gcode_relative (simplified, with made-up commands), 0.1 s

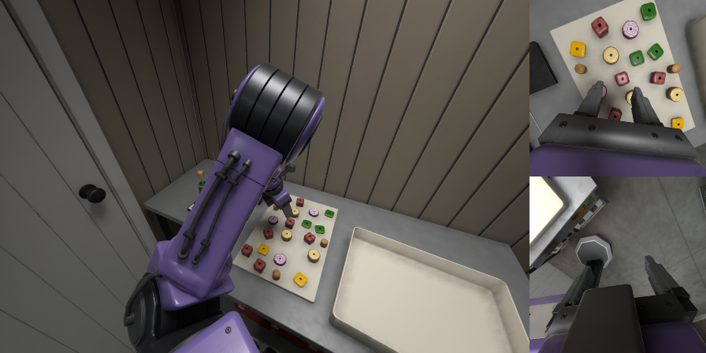R 368 -403 359, 1 0 -100, 0 -100 0, 94. L 444 450 108, 38 -2 -93, -7 -100 0, 51. Base. Head 55 36. Camera 93 71 620, 47 66 -59, 82 -58 0

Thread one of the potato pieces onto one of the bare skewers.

M100 (base) 0.1 0.0 0.0
